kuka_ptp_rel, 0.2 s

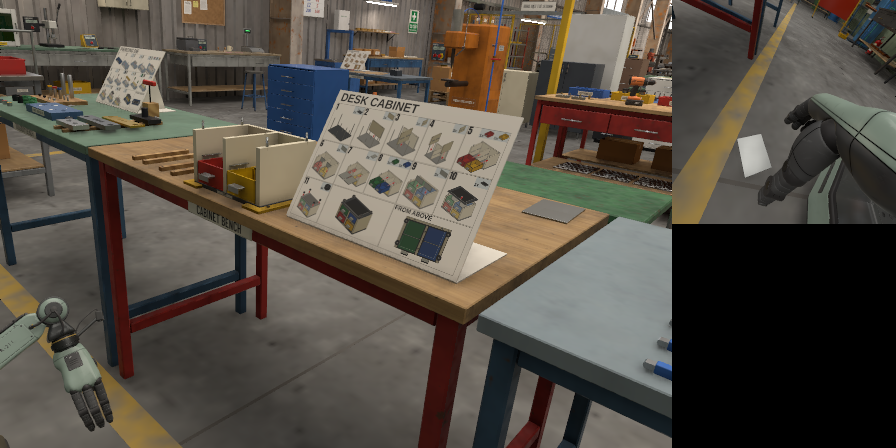R joints -41 0 113 -39 -110 98, 462 163 309, 17 12 -98, 39 -92 -4, 115, tips 20 -13 147, 27 125 149, 6 126 150, -16 126 146. Torso joints 130. Base. Camera 768 -1020 1233, 23 91 -34, 97 -22 6

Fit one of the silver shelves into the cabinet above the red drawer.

PTP_REL {A1 3.41, A2 -2.92, A3 0.97, A4 3.81, A5 8.76, A6 -10.60}
GRIP(107.2)
SET_thumb({thumb_x -0.1, thumb_y 9.8, thumb_z 1.1})
SET_index({index_x 0.0, index_y -8.4, index_z 1.0})
SET_middle({middle_x 0.0, middle_y -4.0, middle_z 0.0})
SET_ring({ring_x -0.1, ring_y -3.7, ring_z 0.1})
